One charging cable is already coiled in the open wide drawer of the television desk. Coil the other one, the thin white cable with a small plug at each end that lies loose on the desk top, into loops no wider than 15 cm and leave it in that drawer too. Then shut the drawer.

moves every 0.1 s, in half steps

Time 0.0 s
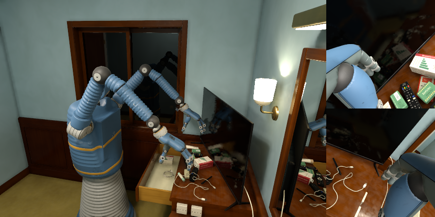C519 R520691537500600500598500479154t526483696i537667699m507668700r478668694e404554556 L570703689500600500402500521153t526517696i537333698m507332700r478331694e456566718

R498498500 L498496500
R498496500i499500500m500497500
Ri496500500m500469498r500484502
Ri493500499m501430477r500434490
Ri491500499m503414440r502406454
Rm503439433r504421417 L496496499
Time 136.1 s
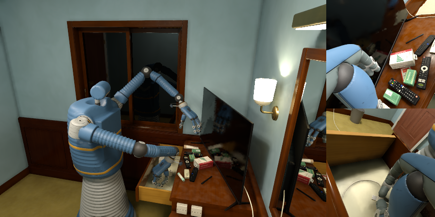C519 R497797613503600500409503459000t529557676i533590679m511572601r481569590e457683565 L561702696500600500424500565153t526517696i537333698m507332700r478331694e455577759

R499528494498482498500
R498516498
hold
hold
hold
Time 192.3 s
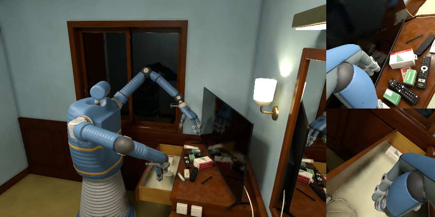C519 R495776610499600501505499600000t526566697i542582700m510582698r481569590e442646511 L561703696500600500424500565153t526517696i537333698m507332700r478331694e455577759

R513482493t500499500i500501500m500501501r500499503
Rr500498506
Rt500501500m500499500r500497506
R498496498r500498504
Rr500499503
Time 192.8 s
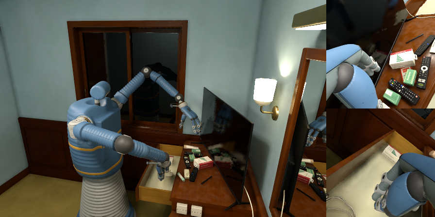C519 R497774609500600500505500600000t526565697i542583700m511583699r481567595e442645511 L561703696500600500424500565153t526517696i537333698m507332700r478331694e455577759

hold
Rr500500502
Rr500499502
Rr500499502
Rr500500502
hold
Rr500500501
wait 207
R487484507499498496500
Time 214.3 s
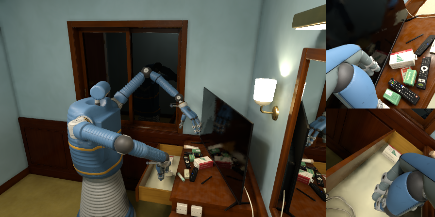C519 R497774609500600500505500600000t526566698i542583700m511583700r481565600e441645511 L561702696500600500424500565153t526517696i537333698m507332700r478331694e455577759

R474468514499498494500
R458448524496496493500
R446438531496496491500
R427432541495494487500
R414438544493494485500
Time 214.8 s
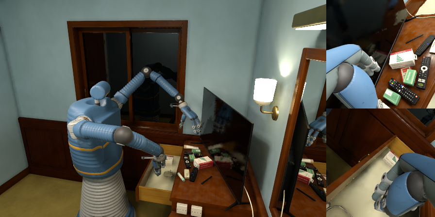C519 R490765614506600499503501600000t526565698i542583700m511583700r481565600e441629513 L561702696500600500424500565153t526517696i537333698m507332700r478331694e455577759

R411456541493492485500e507384566
R416474536493492485500e512392590
R421488530493490485500
R423494530493490487500e517400644
R418498529493492487500r500500501e513416653
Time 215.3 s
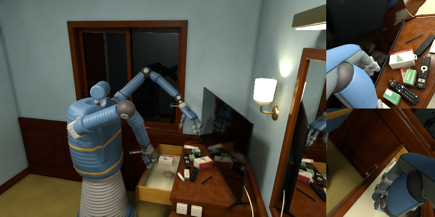C519 R472758622520598494498506600000t526565698i542583700m511583700r481565600e442598539 L561703696500600500424500565153t526517696i537333698m507332700r478331694e455577759

R416500529493492487500e508440644
R412506528492492483500e507460646
R409514531491490477500e510482652
R409532531488488474500e518514652
R423558524487486470500e537558641
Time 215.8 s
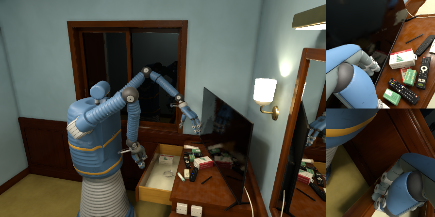C519 R453760629536593491494512599000t526565698i542583700m511583700r481565601e444588575 L561702696500600500424500565153t526517696i537333698m507332700r478331694e455577759

R444578515487486470500e553600613
R467588508487486470500e560628574
R484584502488488474500e555634535
R496574499491488477500e548618503
R502556498492492483500e534592488
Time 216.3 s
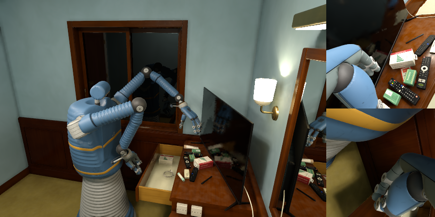C519 R448777630557581487489524597000t526565698i542583700m511583700r481565601e455614593 L561703696500600500424500565153t526517696i537333698m507332700r478331694e455577759

R502532498e519552483
L496496499
hold
hold
hold
